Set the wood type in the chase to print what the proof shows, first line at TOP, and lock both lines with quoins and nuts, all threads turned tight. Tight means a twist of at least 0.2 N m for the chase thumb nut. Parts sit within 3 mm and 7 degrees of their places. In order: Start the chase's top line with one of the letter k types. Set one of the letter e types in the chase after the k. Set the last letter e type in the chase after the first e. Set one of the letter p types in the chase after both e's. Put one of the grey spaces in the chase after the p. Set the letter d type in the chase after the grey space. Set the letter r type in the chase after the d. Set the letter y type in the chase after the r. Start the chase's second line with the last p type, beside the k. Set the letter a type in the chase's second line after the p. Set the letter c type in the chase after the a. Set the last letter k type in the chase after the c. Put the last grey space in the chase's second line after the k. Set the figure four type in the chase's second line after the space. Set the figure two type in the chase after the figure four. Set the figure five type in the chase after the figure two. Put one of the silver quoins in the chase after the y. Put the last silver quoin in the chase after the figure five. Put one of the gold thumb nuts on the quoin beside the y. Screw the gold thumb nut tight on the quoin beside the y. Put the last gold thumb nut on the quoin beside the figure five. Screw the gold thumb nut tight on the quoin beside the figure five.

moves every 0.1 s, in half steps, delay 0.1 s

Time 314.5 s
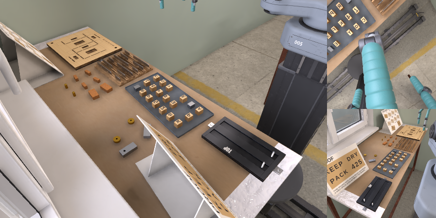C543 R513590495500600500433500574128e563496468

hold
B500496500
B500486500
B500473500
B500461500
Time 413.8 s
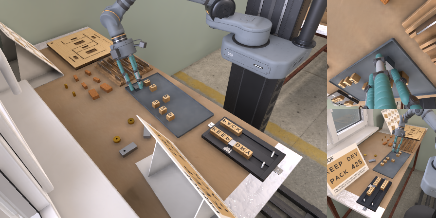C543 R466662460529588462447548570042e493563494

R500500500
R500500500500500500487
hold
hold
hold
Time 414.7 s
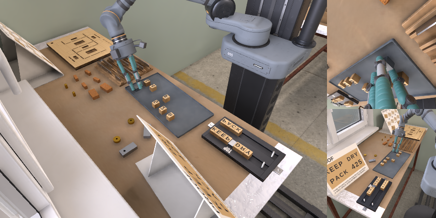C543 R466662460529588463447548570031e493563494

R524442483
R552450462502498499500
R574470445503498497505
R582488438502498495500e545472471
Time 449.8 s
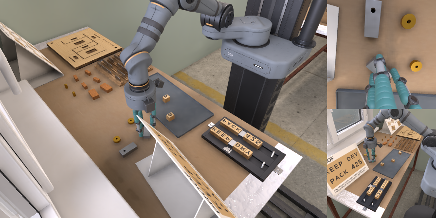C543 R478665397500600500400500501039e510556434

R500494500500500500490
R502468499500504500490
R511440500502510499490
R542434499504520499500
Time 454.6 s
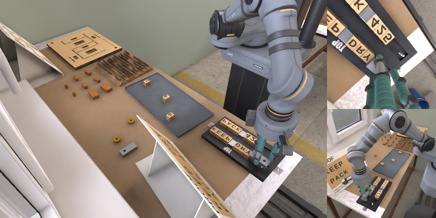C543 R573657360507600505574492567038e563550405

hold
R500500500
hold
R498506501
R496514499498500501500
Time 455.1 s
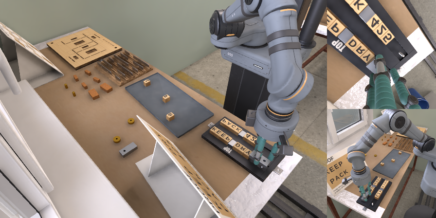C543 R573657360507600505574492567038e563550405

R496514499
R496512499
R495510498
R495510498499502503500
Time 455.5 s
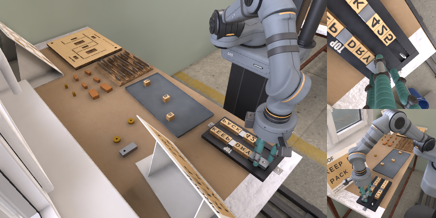C543 R573660360507600504573492568038e562551404

R495506498498502505500
R496504499496500506500
R496506499494500507500
R496506499496500506500
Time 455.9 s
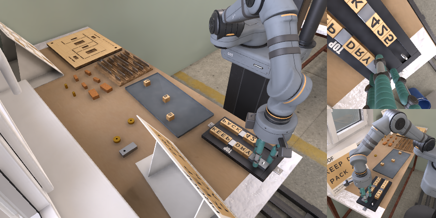C543 R573661360504600503574495567038e563551405

R498506501498498505500
R498508501496498506500
R498506501
hold
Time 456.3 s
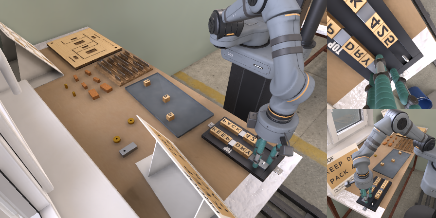C543 R573663360501600499574500567038e565551406

hold
R498502501500500500510
hold
hold
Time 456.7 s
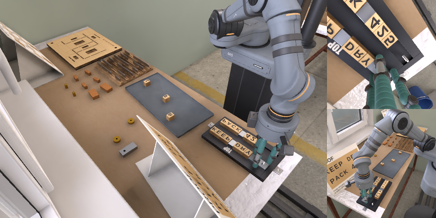C543 R573663360500600499574500567039e565551406

hold
R496486501500502500500
R490458502500508500500
R467448508500518500503
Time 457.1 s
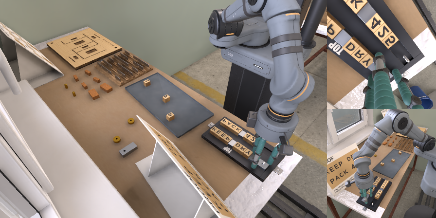C543 R573662360500600499574501567048e565550407

R435460515500528500500
R411478524499534498500
R404492533499536498500
R406498541499536498500
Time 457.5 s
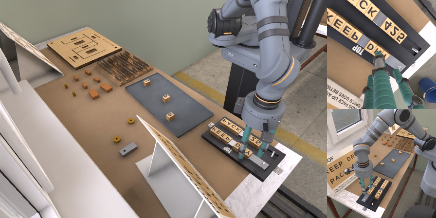C543 R560653363501600498586500551051e557544413

R411500548500536500500
R414500551500536500500
R416500554501536497500
R417500558501536497500
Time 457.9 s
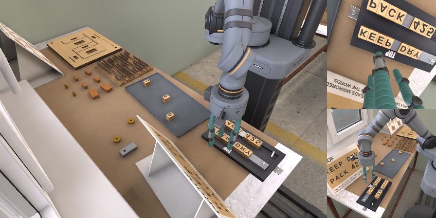C543 R540653373501600497597500526051e545542422

R418500560500536500500
R419500557500536500500
R416500556499536498500
R415502552501534497500
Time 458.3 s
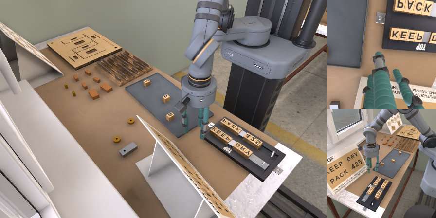C543 R519653388502600496600498494051e532540433

R412500545502534499500
R408500534500536500500
R403500521500536500500
R401500502501536497500e445536501
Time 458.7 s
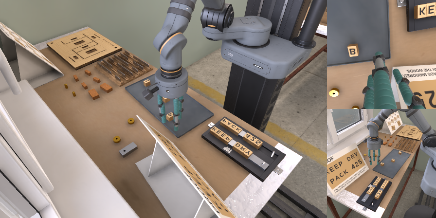C543 R501653396502600496596497471051e524541438

R403500480501536497500
R408502463500536500500
R414502446501536502500
R423504436500534500500
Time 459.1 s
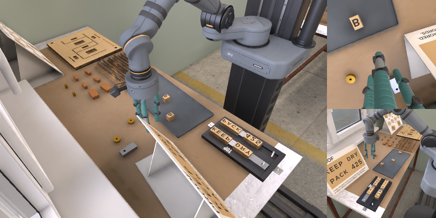C543 R480653393504600496584494445051e512550434

R433508433500532500500
R449518442499528503500
R468528460499518503500
R484526478499510503500
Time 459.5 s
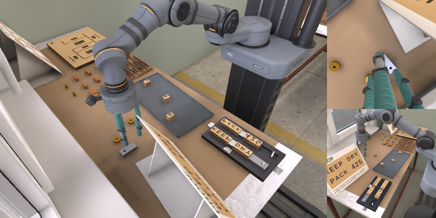C543 R465655380504600496568494427051e504566422

hold
hold
hold
hold
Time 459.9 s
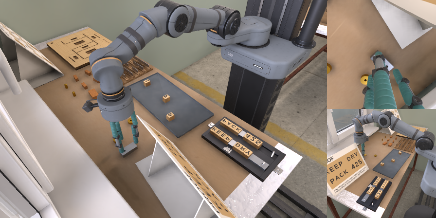C543 R463658377503600495564494424051e503570420

hold
R507506489
R511512483
R510520486
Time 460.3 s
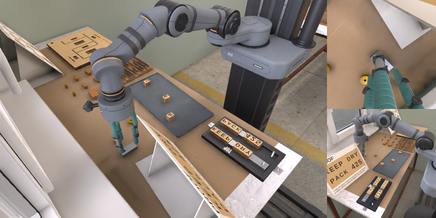C543 R464659377503600495564494424051e504571419

R502524495
R500522500
R498516501
R500510500
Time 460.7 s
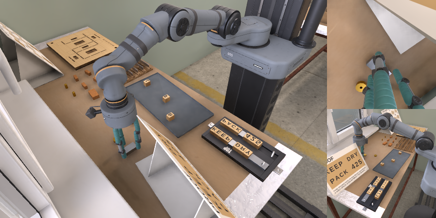C543 R465663375503600495564494424051e504573418

hold
hold
R500498500500500500486
hold
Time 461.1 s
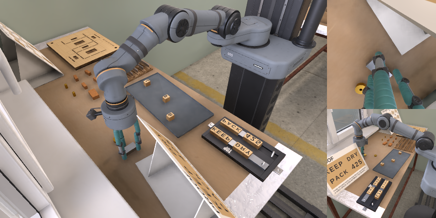C543 R465665375503600495564494424051e504574418

hold
hold
hold
R500500500500500500496
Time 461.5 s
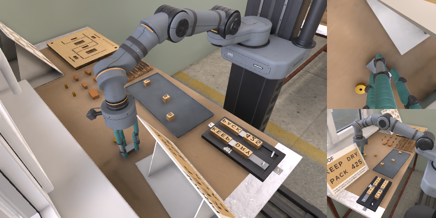C543 R465665375503600495564494424039e504574418

hold
hold
R500496500500498500490
R501470504500496500500
